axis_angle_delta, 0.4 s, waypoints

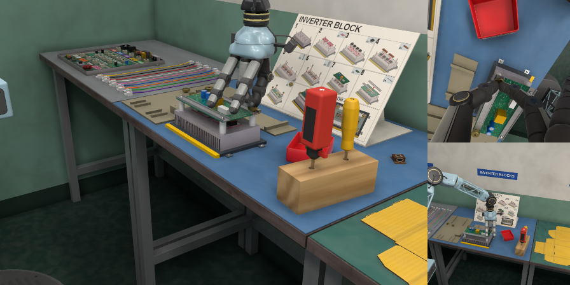R 664 -368 113, 0 1 -100, -97 -24 0, 0, tips 0 -12 175, 30 127 155, 0 9 175, -30 129 153. Base. Camera -87 -1140 457, 58 71 -40, 78 -63 0

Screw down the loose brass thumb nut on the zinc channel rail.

position: 0.1 -0.1 -0.6; rotation: -0.01 0.01 -1.00 42.3; thumb: 0.0 0.0 0.0; middle: 0.0 0.0 0.1; ring: 0.0 0.0 0.0
